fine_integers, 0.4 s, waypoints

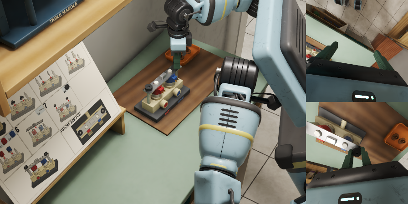R 549 -282 137, 0 1 -100, 28 -96 -1, 24. L 331 156 300, 0 0 -100, 0 100 0, 110. Base. Camera 320 846 1110, 19 -68 -71, -97 -26 -1
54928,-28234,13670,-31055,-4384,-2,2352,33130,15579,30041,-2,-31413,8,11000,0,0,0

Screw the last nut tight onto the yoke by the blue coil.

54925,-28340,13716,-31048,-4446,7,3852,33096,15536,30056,-6,-31415,6,11000,-42,-27,8
